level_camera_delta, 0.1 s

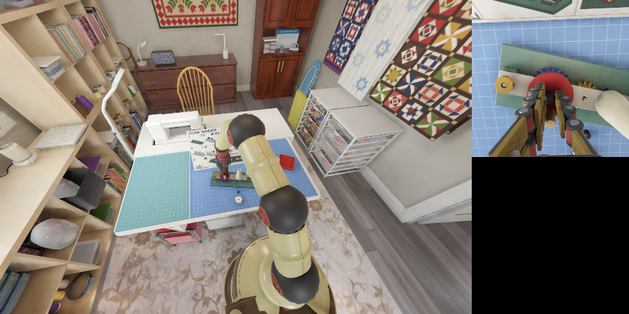R -76 901 602, 0 100 0, 98 0 19, 14. Camera 988, 0 77 64, 100 0 0

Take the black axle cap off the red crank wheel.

R499500500500500500494
